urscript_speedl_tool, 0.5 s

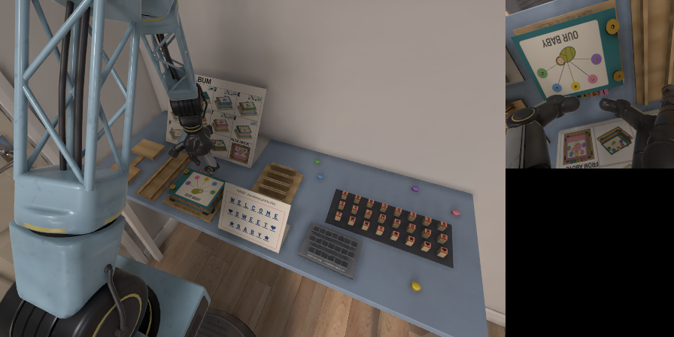R -207 665 638, -2 100 2, -73 -3 68, 30, tips 0 -28 158, 30 121 159, 0 26 160, -30 121 159. Base. Camera 1540, -3 73 68, 100 4 0

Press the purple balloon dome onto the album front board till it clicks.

speedl(in_tool([-0.157, -0.205, -0.013, -0.04, -0.10, -0.18]), a=5)
rq_move(203)
set_thumb([0.000, 0.000, 0.000])
set_index([0.000, 0.003, -0.001])
set_middle([0.000, 0.000, 0.000])
set_ring([0.000, 0.000, 0.000])
set_base([0.000, 0.000, 0.000])
